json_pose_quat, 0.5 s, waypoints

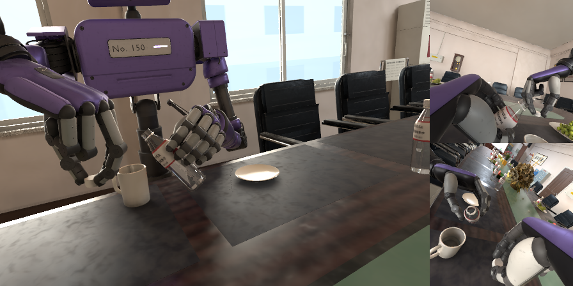R 802 -243 156, 0 1 -100, 46 89 0, 21, tips 27 56 217, 41 101 219, 11 104 219, -18 75 98, -39 73 89. L 698 -54 136, 49 -76 -43, -83 -25 -50, 52, tips 28 -41 218, 36 -120 219, 7 -120 219, -22 -119 213, -48 -119 191. Camera 1380 -196 334, -89 36 -26, 40 91 -9
{"right": {"position": [0.802, -0.243, 0.156], "rotation": [0.002, -0.237, -0.971, -0.003], "gripper": 0.021, "thumb": [0.027, 0.056, 0.217], "index": [0.041, 0.101, 0.219], "middle": [0.011, 0.104, 0.219], "ring": [-0.018, 0.075, 0.098], "little": [-0.039, 0.073, 0.089]}, "left": {"position": [0.698, -0.054, 0.136], "rotation": [0.109, 0.593, -0.602, 0.524], "gripper": 0.052, "thumb": [0.028, -0.041, 0.218], "index": [0.036, -0.120, 0.219], "middle": [0.007, -0.120, 0.219], "ring": [-0.022, -0.119, 0.213], "little": [-0.048, -0.119, 0.191]}}

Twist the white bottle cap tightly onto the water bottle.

{"right": {"position": [0.771, -0.164, 0.226], "rotation": [0.001, -0.154, -0.988, 0.002], "gripper": 0.005, "thumb": [0.028, 0.084, 0.208], "index": [0.038, 0.088, 0.214], "middle": [0.010, 0.089, 0.211], "little": [-0.038, 0.072, 0.090]}, "left": {"position": [0.702, -0.043, 0.158], "rotation": [0.242, 0.600, -0.498, 0.578], "gripper": 0.038, "thumb": [0.028, -0.070, 0.210], "index": [0.036, -0.105, 0.216], "middle": [0.007, -0.112, 0.217], "ring": [-0.022, -0.116, 0.212]}}
